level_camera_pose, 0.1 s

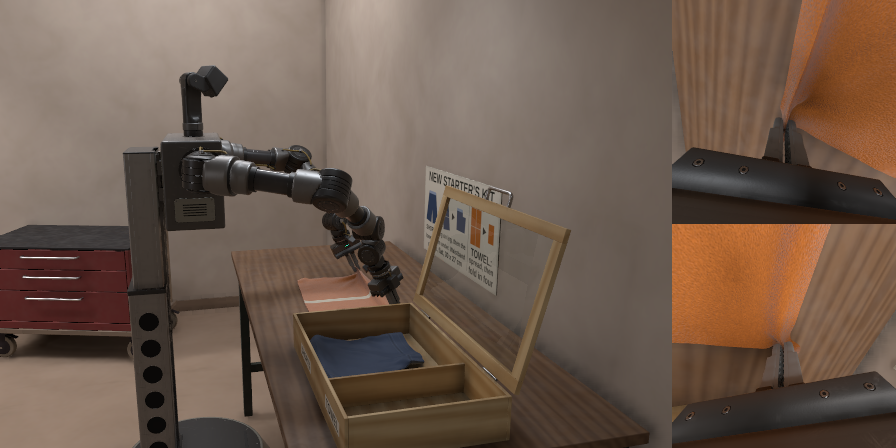R 190 674 1831, 40 91 10, 65 -36 67, 3. L 74 673 2265, 39 91 9, -89 41 -21, 5. Base. Camera 717, 0 22 98, 100 1 0
R547668708540591510565464567003 L518668816539591509411541479005 B500500500

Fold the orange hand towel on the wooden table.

R549669708541591510565463567000 L519669817541591510412542479000
